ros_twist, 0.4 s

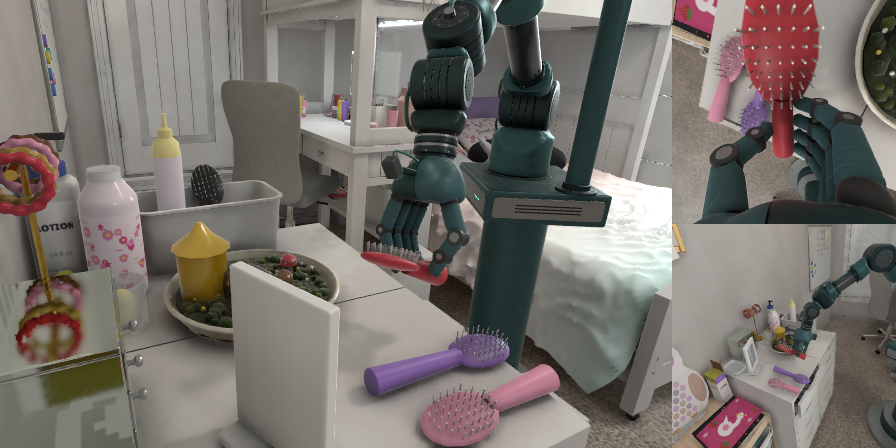R 366 651 119, 6 34 -94, 77 -62 -17, 21, tips 0 -22 144, 35 19 147, 12 18 147, -12 18 146, -35 19 147. Camera 471 1233 384, 3 -94 -35, -100 -4 3

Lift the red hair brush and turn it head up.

twist: {linear: {x: 0.036, y: 0.042, z: 0.052}, angular: {x: 0.55, y: -0.27, z: 0.36}}
gripper: {position: 0.007}
thumb: {thumb_x: 0.000, thumb_y: 0.000, thumb_z: 0.000}
index: {index_x: 0.000, index_y: 0.000, index_z: 0.000}
middle: {middle_x: 0.000, middle_y: 0.000, middle_z: 0.000}
ring: {ring_x: 0.000, ring_y: 0.000, ring_z: 0.000}
little: {little_x: 0.000, little_y: 0.000, little_z: 0.000}
